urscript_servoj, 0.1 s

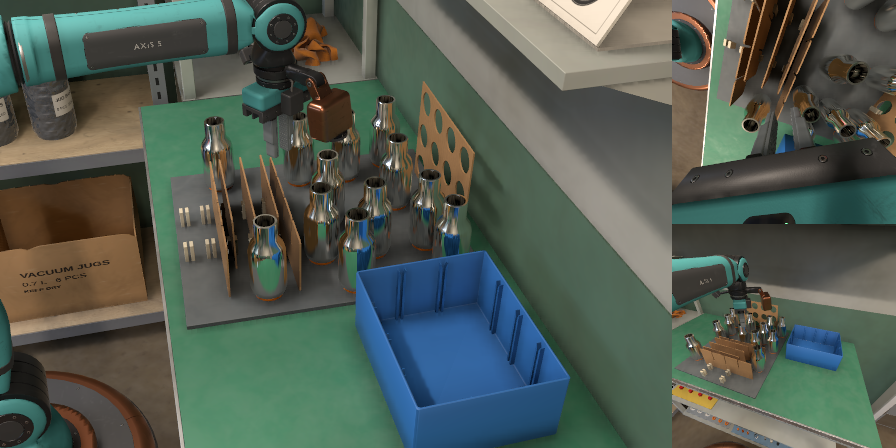R joints -7 -7 97 0 89 62, 585 67 249, 0 1 -100, 82 57 0, 20. Base. Camera 389 -1082 937, 20 78 -59, 97 -25 0
servoj([-0.1243, -0.1137, 1.6953, 0.0067, 1.5584, 1.0907])
rq_move(208)
set_base([0.000, 0.000, 0.0000])

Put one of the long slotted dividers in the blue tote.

servoj([-0.0691, -0.1119, 1.7523, -0.0010, 1.5030, 1.3673])
set_base([0.000, 0.000, 0.0001])
